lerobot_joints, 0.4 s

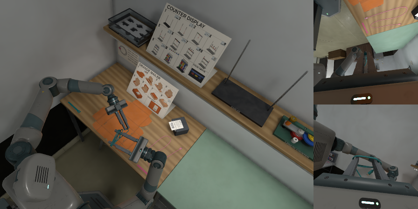R joints 37 8 -4 124 115 -79 144, 421 -14 1328, -29 94 17, 94 25 25, 52. L joints 87 44 -87 99 134 -58 -62, 572 50 1142, -21 -79 -57, 97 -25 -1, 11. Torso joints 791. Base. Camera 137 -395 2308, 49 29 -82, 64 -76 11
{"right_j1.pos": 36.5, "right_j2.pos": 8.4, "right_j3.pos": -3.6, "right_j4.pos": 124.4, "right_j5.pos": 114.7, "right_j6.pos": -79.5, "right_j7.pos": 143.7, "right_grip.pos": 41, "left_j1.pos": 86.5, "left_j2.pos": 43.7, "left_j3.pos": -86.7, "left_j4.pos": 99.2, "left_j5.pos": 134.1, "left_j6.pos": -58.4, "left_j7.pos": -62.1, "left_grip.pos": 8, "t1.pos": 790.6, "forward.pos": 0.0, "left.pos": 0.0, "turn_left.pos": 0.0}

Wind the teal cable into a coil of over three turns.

{"right_j1.pos": 35.5, "right_j2.pos": 14.1, "right_j3.pos": -10.5, "right_j4.pos": 121.7, "right_j5.pos": 110.3, "right_j6.pos": -88.2, "right_j7.pos": 142.9, "right_grip.pos": 42, "left_j1.pos": 93.8, "left_j2.pos": 39.4, "left_j3.pos": -84.3, "left_j4.pos": 87.7, "left_j5.pos": 137.5, "left_j6.pos": -64.9, "left_j7.pos": -58.8, "left_grip.pos": 0, "t1.pos": 790.8, "forward.pos": 0.0, "left.pos": 0.0, "turn_left.pos": 0.0}
